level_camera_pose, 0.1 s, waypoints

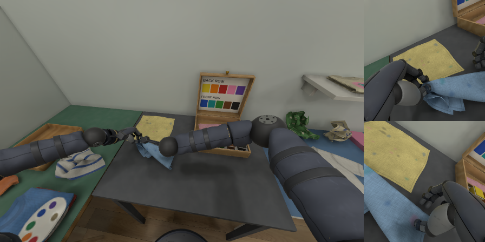R -60 552 376, -12 99 3, 23 0 97, 32, tips 15 24 125, 23 71 126, 6 70 125, -10 40 66, -21 39 60. L -222 513 402, 34 94 4, -19 11 -98, 0, tips 21 -52 120, 25 -62 128, 5 -40 118, -10 -43 56, -22 -42 51. Base. Head 5 42. Camera 1371, 0 67 74, 100 0 0
R485638344488599503523500597032t500500500i500500500m500500500r500500500l500500500 L445628351534594504481511402000t500500500i500500500m500500500r500500500l500500500 B500500500 E500500

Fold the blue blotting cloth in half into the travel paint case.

R485639344488599503522500598032i500499499 Lt498479487i494527489m499500499l501501500 B500500501 E505500
